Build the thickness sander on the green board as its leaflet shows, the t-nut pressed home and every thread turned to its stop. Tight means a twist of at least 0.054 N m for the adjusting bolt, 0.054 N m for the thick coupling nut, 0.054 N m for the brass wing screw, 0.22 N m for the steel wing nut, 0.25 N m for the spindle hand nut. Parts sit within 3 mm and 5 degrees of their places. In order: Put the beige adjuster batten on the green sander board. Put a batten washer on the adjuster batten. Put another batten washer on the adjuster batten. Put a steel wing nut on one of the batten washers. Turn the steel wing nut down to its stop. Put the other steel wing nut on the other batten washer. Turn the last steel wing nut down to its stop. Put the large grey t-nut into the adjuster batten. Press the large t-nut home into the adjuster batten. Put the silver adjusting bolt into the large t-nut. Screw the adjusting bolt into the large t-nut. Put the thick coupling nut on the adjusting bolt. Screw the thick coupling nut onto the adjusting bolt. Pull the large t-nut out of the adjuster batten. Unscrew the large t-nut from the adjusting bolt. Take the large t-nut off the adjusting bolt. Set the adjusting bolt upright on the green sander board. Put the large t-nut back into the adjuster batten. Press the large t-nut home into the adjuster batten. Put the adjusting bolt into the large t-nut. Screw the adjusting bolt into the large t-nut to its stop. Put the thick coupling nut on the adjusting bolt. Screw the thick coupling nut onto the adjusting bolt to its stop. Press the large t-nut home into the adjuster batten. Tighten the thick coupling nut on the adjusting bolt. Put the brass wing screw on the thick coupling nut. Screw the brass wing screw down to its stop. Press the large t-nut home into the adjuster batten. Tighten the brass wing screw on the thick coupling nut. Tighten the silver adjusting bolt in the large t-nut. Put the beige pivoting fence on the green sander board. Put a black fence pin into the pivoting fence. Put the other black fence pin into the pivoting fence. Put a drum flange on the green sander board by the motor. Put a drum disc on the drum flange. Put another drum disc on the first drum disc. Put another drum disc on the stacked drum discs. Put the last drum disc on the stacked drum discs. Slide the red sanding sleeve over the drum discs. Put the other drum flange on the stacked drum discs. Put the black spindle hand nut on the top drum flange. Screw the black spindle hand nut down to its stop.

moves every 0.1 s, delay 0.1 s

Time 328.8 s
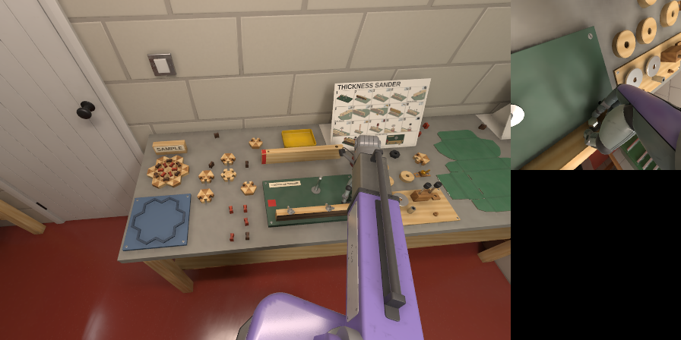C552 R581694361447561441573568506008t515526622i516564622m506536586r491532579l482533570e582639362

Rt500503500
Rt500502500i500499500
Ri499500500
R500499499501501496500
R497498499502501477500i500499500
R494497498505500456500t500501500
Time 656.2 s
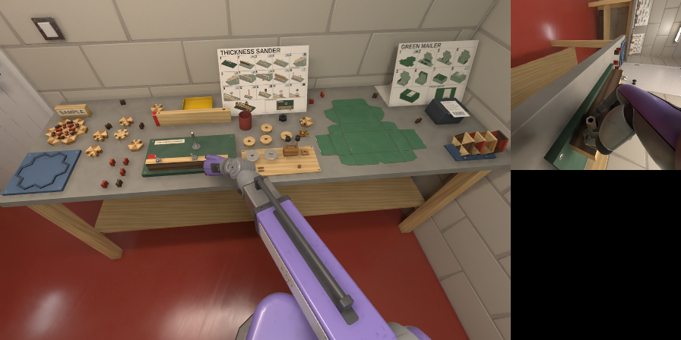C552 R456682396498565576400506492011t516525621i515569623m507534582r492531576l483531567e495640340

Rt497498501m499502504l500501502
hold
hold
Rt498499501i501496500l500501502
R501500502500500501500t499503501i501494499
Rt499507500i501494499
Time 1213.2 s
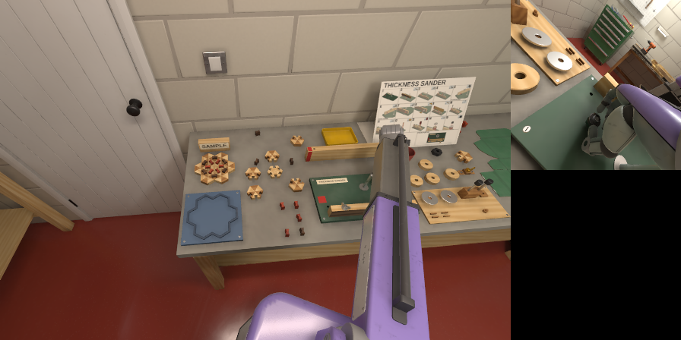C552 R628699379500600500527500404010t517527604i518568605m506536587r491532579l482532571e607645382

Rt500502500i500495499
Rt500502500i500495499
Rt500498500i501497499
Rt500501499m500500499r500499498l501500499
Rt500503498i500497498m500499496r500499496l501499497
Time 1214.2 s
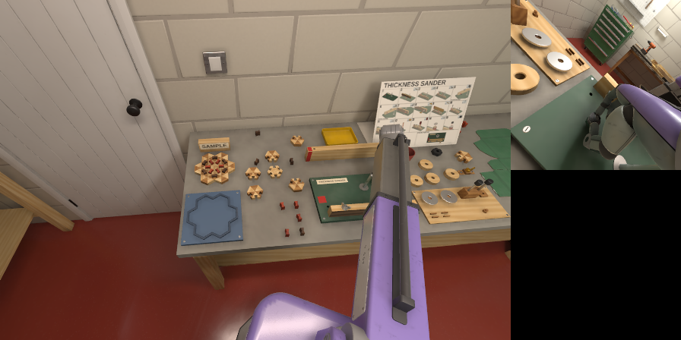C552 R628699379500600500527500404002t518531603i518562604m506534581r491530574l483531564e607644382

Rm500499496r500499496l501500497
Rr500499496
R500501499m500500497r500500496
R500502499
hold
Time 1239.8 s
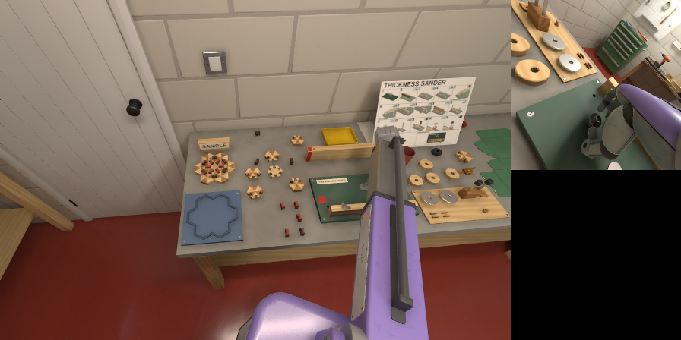C552 R628699379500600501538501408015t517524604i517572605m506536586r491532578l481532570e602644379

hold
R501499499499502500500
hold
R500499499500500500500
hold
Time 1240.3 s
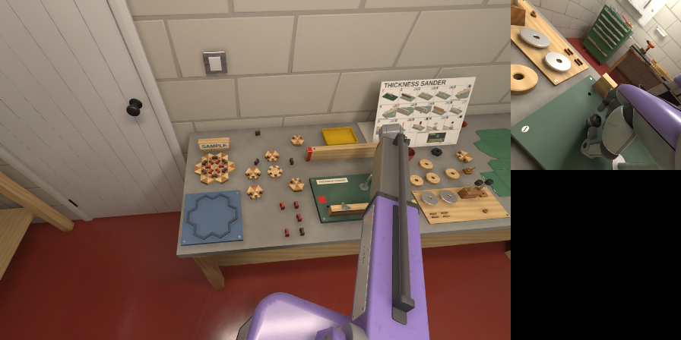C552 R628698379500600500526500403015t517524604i517572605m506536586r491532578l481532570e607644382

R500499499
hold
hold
R499499499
R498499499
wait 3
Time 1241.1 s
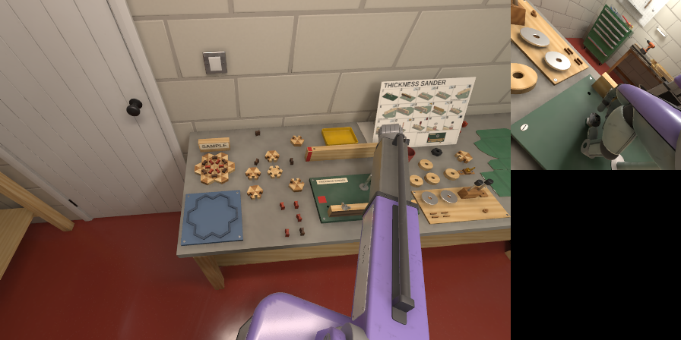C552 R627698379500600500526500404015t517524604i517572605m506536586r491532578l481532570e606644382

Rt500502500i500498500
Rt501505500i501495499
hold
Ri500495499
Rt500502500i500496500
Ri500496500
Rt500502500i501496500
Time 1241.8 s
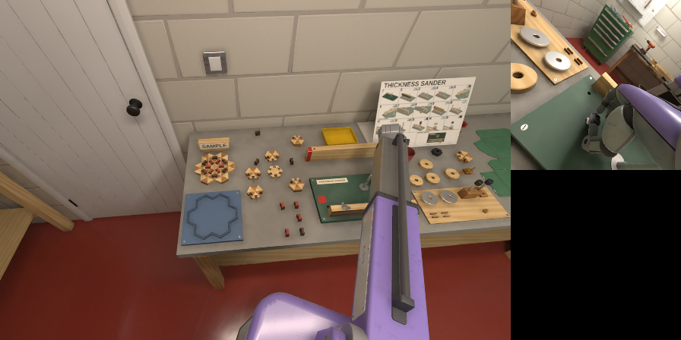C552 R627698379500600500526500404007t518529604i518566605m506536586r491532578l481532570e606644382

Rt500503500i501495499
Rt500499500i500499500
Rt500502499i500498499m500500499r500499498l501500499
Rt500503498i500497498m501498496r500499496l502499496
Rt500505498i500496498
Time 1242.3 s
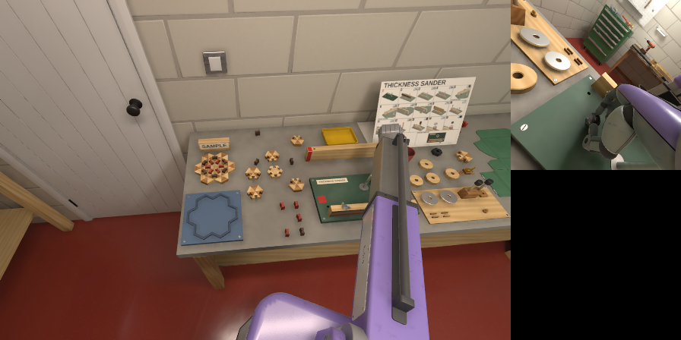C552 R627698379500600500526500404005t518529604i518563605m506536586r491532578l482532570e606644382

Rt500504499i501496498m500498496r500499496l501499496
Ri501496499m500498496r500499496l501499496
Rt500504499i501495499m500499496r500499496
Rm500499496r500499496l501500496
Rm500499496r500499496l501500497
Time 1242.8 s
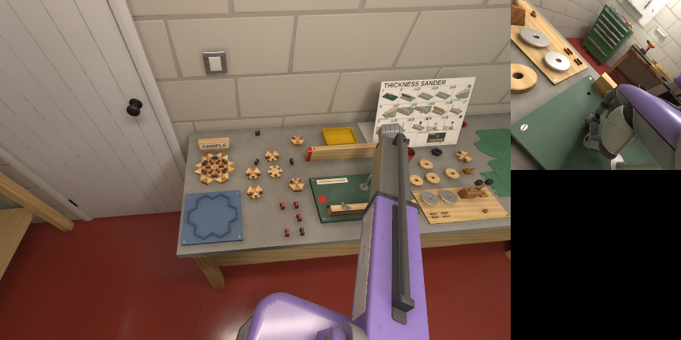C552 R627698379500600500526500404001t518532604i519562604m507533579r491530572l483531563e606644382

R500501499m500499496r500499496l501500497
R500502499m500499496r500499496l501500497
Rm500500496r500500496
Rr500500496
hold
Rm500501498r500500497
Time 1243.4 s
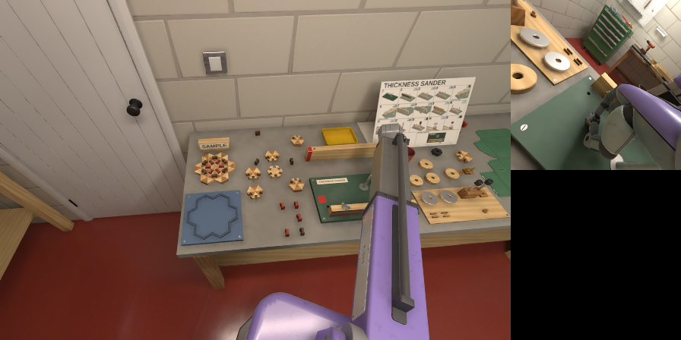C552 R627698379500600500526500404000t518532604i519562605m507532572r492529566l483531557e606644382

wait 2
R501502499500485500500
R501502498500470500500
R501502498501456500500
R501502498501449500500
R501502498500446500500
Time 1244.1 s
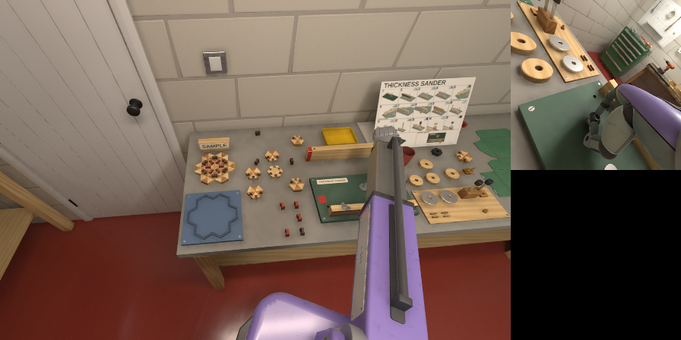C552 R627698379500600500558500418001t518532604i519562604m507533570r492529565l483531557e599643377

R502502498500446500500
R502502499500444500500
R502502499501445500500
R502502499501445500500
R501502500501445500500
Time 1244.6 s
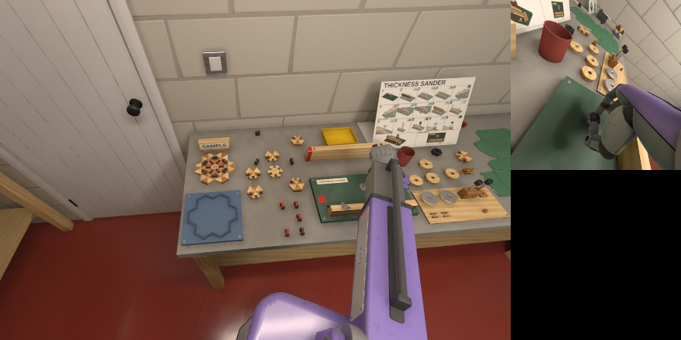C552 R628698379499600499600501498001t518532604i519562604m507533570r492529565l483531557e591642353

R501503500501446499500
R501503500502447500500
R501503500502449500500
R502503501501449500500
R501503501501449500500
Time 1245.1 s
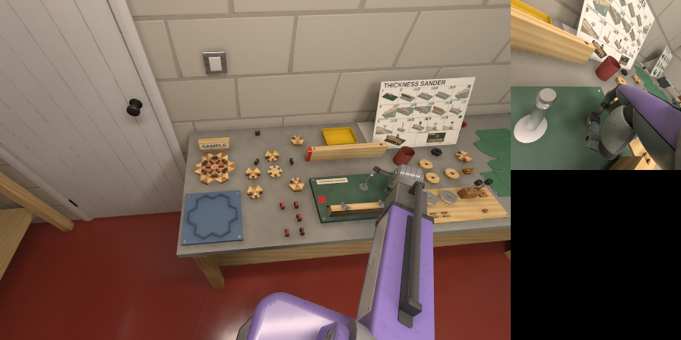C552 R629698379500600500562501579001t518532604i519562604m507533570r492529565l483531557e602642335

R501503501501447501500
R500503501501445501500
R500503502500444501500
R499503502500444501500
R499503502500444501500
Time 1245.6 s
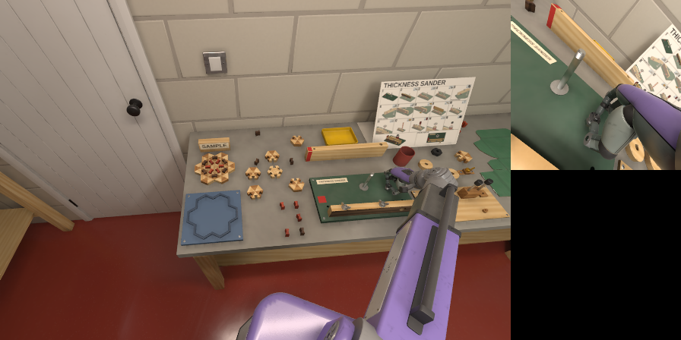C552 R629698380501600500476500597001t518532604i519563604m507533570r492529565l483531557e623643335

R499503501500445501500
R499503501500445501500
R498502501499445501500
R498502500499445500500
R498502500499449500500
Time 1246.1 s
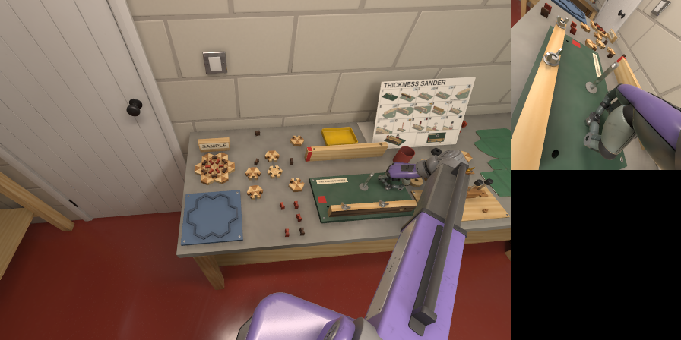C552 R628698381500600501407500537000t518532604i519563605m507533570r492529565l483531557e639643355

R498502499499456501500
R499502499499470501500
hold
hold
hold
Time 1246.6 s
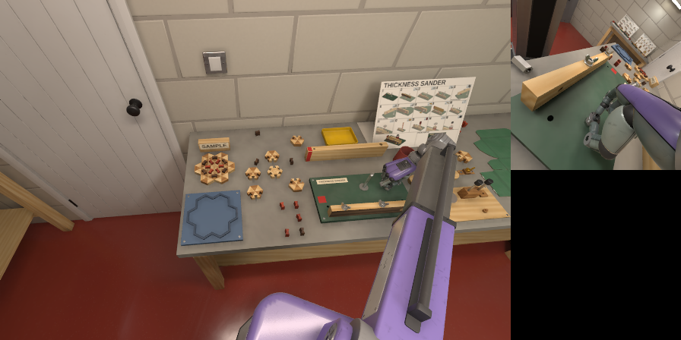C552 R627698381499600501403500476000t518532604i519563605m507533570r492529565l483531557e639643370

hold
Rt500502499i500496498l500501500
R500501499t500501500i500499500r500500499l500501500
Rt500499500i500501500r500500501l500500501
Rr500500501l500499500
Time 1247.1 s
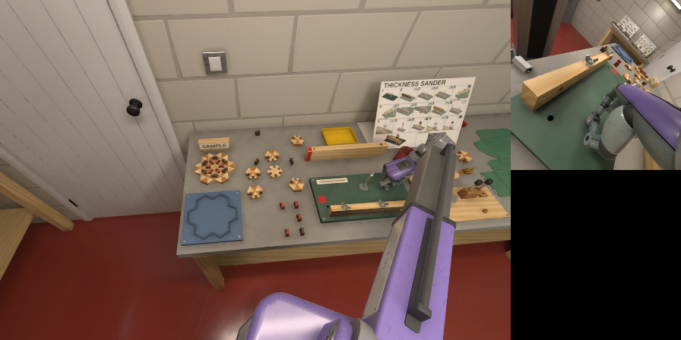C552 R627698381499600500403499476001t518532604i518563604m507533570r492529565l483531556e639643371

Rt500498500i500502501
R500500499t500498500i500502501
Rt500496500i499505501
Rt499493500i498510501m500501506r500500503l501500504
Ri498511501m500501511r500500505l500501508
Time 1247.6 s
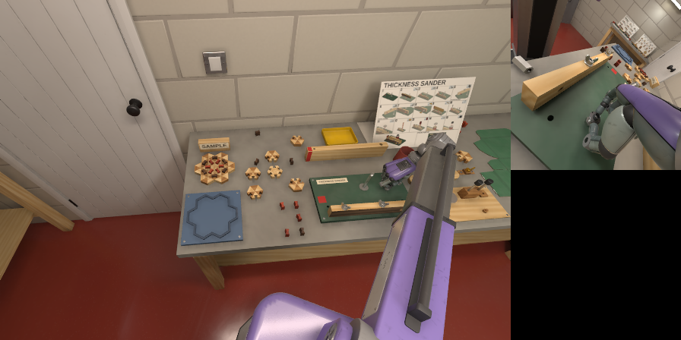C552 R627698381499600500403500476004t518529604i518565604m507533570r492529566l483530556e639643371

Rm500502511r499502509l500501507
Ri500501500m500502509l499502509
Ri500498500m499502506r499502505
R500499499500501500500r500501503l500501506
R501499498500516500500m500501502l500501502
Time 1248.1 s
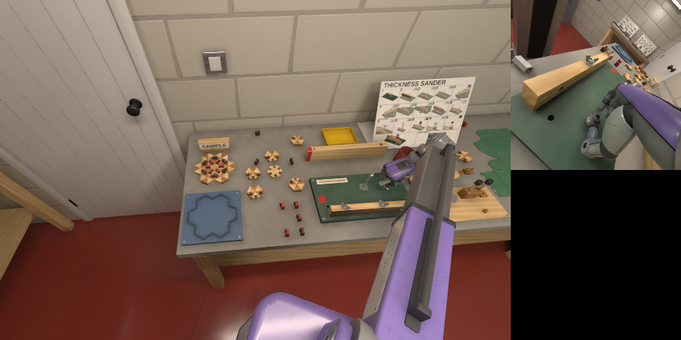C552 R627698380499600500403500476016t517523604i517574605m507535584r491531576l482532567e639644371

R502500498500534500500l500500502
R502500497500549500500m500501501
R501499498500556500500
R501498498501559500500
R501498498501560500500
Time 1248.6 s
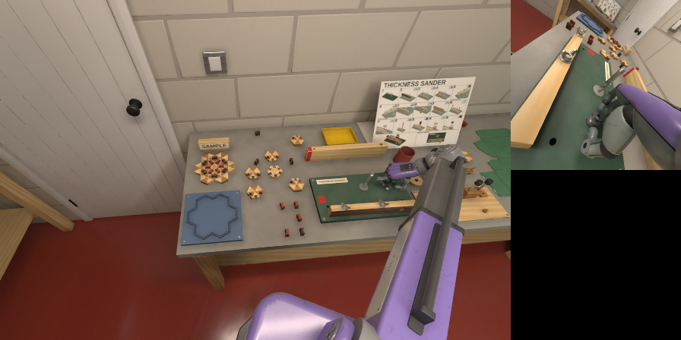C552 R628698380500600499406500534016t517523604i517573605m506536586r491531578l482532570e640644355

R501499498501560500500
R500499498501560499500
R500499498501561499500
R500498497501560499500
R500498498501557499500
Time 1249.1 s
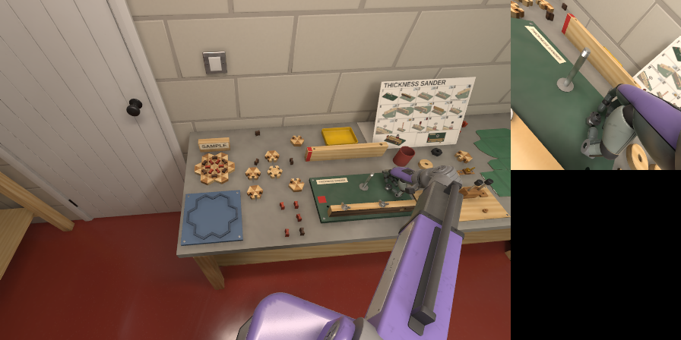C552 R629698380499600499481501598016t517523604i517573605m506536586r491531578l482532570e622643335

R499498498501554498500
R498499499501551498500
R498499499500550499500
R499499500500551499500
R499498500500555498500
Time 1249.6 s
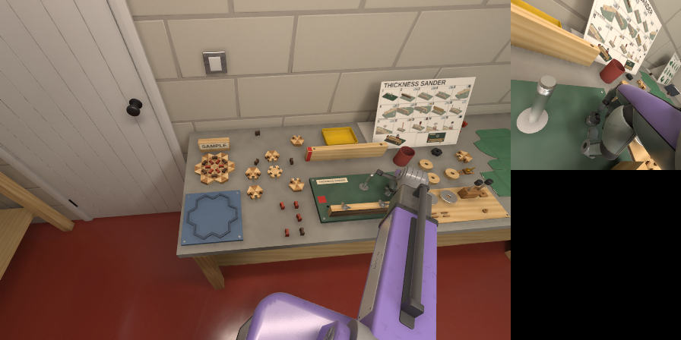C552 R629698379498600500567501574016t517523604i517573605m506536586r491531578l482532570e601642335

R499498500500557498500
R499498500499559499500
R500499500499560499500
R499499500499561499500
R499499500499560499500
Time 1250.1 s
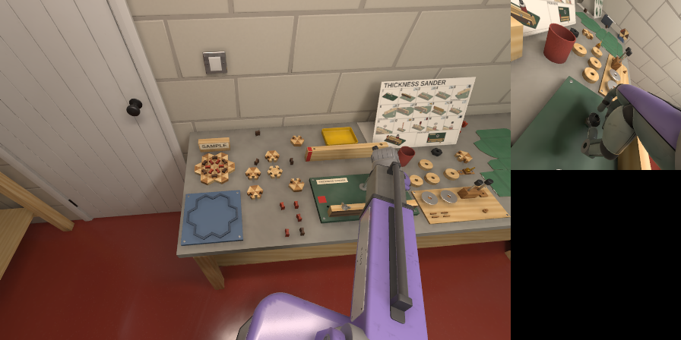C552 R628698379499600501599501485016t517523604i517573605m506536586r491531578l482532570e591643356

R499499500498560500500
R499499501498557501500
R499499501499549501500
R500498500499536501500
R500498499499520501500
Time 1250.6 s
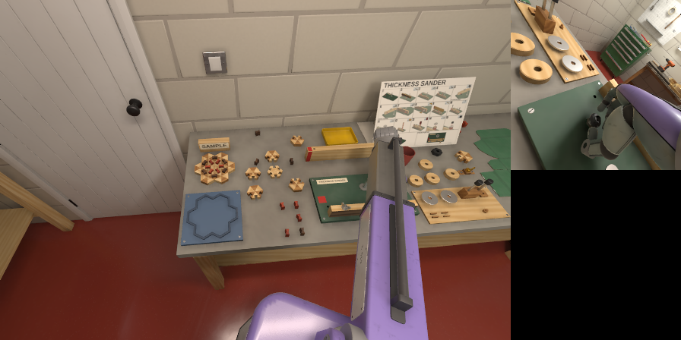C552 R627698379500600501543501410016t517523604i517573605m506536586r491531578l482532570e602643379

hold
hold
hold
hold
R500499500t500502500i500497500
Rt501505500i501495500
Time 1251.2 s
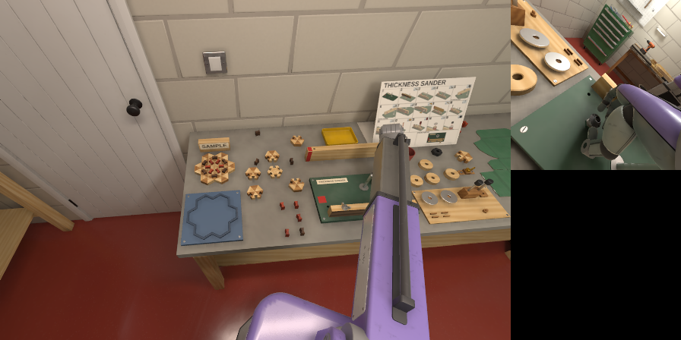C552 R627698379500600500526500404016t517523604i517573605m506536586r491531578l482532570e607643382

Ri501495500
R499499499i500495499
Rt500502500i501495499
Ri501495499
Rt500502500i501495499
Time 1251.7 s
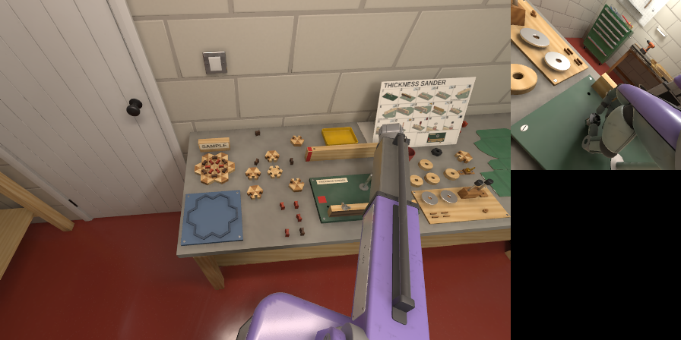C552 R627698379500600500526500404007t518529604i518565605m506536586r491531578l482532570e606643382

Rt500503500i500495499
Rt500499500i499500500
R501500499t500502499i500498499m500499499r500500498l501500499
Rt500503498i500497499m500498496r500499496l501500497
R500501499t500504498i501496498l502499496
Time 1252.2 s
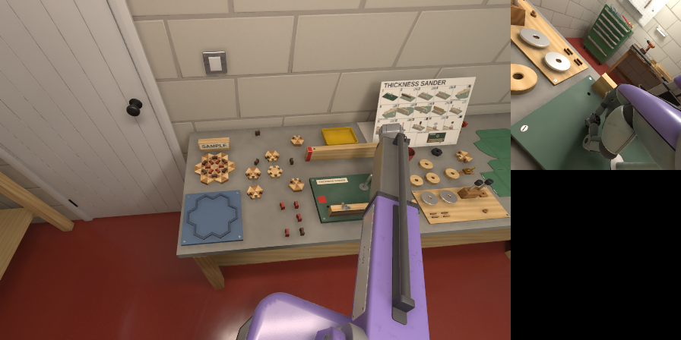C552 R627698379500600500526500404004t518530604i518562604m506536586r491531577l482532569e606643382

Rm500498496r500499496l501499496
Rt500503499i501495499m500498496r500499496l501499496
Rm500499496r500499496
Rm500499496r500499496l501500497
Ri501495498m500499496r500499496
